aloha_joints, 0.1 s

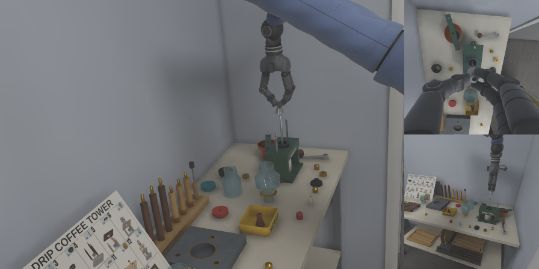R joints 124 24 96 97 65 28 -13, 400 -911 1074, -1 0 -100, -93 37 1, 3, tips 0 -13 176, 15 14 178, -15 10 177. Torso joints 685. Base. Camera 506 687 1620, 11 -92 -37, -99 -6 -13
[2.158, 0.412, 1.673, 1.685, 1.137, 0.488, -0.232, 0.02, 0.000, -0.013, 0.176, 0.015, 0.014, 0.178, -0.015, 0.010, 0.177, 0.685, 0.000, 0.000, 0.000]

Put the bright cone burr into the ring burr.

[2.155, 0.422, 1.678, 1.685, 1.138, 0.483, -0.237, 0.00, 0.000, -0.006, 0.173, 0.015, 0.007, 0.175, -0.015, 0.005, 0.176, 0.685, 0.000, 0.000, 0.000]
